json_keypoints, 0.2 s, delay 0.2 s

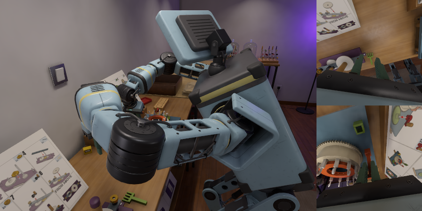R 525 -62 139, 0 -50 -86, 100 0 0, 11. L 484 310 211, -1 -1 -100, -49 -87 1, 34. Base. Camera 120 774 620, 29 -86 -41, -95 -31 -4
{"right": {"points": [525.3, -1.7, 242.7, 510.0, -62.3, 139.2, 540.6, -62.2, 139.1]}, "left": {"points": [484.8, 310.3, 330.6, 470.6, 286.2, 210.9, 497.1, 332.9, 210.4]}, "base": [0.0, 0.0, 0.000]}

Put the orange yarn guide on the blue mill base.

{"right": {"points": [525.3, -1.7, 236.6, 515.3, -62.3, 133.0, 535.3, -62.2, 133.0]}, "base": [-0.1, 0.0, 0.000]}
